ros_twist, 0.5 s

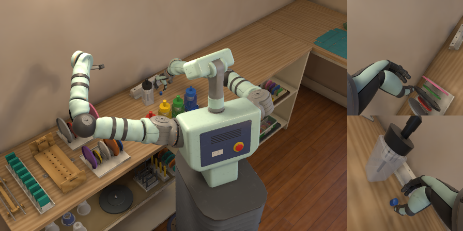R 666 36 46, 0 0 -100, 75 66 0, 34, tips 12 16 104, 20 62 105, 6 62 105. L 482 463 341, 0 0 -100, -99 -14 0, 16, tips 13 -25 104, 20 -54 105, 5 -54 105. Base. Camera -902 561 1361, 68 -26 -68, -36 -93 0

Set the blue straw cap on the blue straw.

right_twist: {linear: {x: 0.000, y: -0.001, z: -0.031}, angular: {x: 0.01, y: -0.01, z: 0.00}}
right_gripper: {position: 0.034}
right_thumb: {thumb_x: 0.000, thumb_y: 0.000, thumb_z: 0.000}
right_index: {index_x: 0.000, index_y: 0.000, index_z: 0.000}
right_middle: {middle_x: 0.000, middle_y: 0.000, middle_z: 0.000}
left_twist: {linear: {x: 0.000, y: 0.000, z: 0.000}, angular: {x: 0.00, y: 0.00, z: 0.00}}
left_gripper: {position: 0.016}
left_thumb: {thumb_x: 0.000, thumb_y: 0.000, thumb_z: 0.000}
left_index: {index_x: 0.000, index_y: 0.000, index_z: 0.000}
left_middle: {middle_x: 0.000, middle_y: 0.000, middle_z: 0.000}
cmd_vel: {linear: {x: 0.000, y: 0.000}, angular: {z: 0.000}}
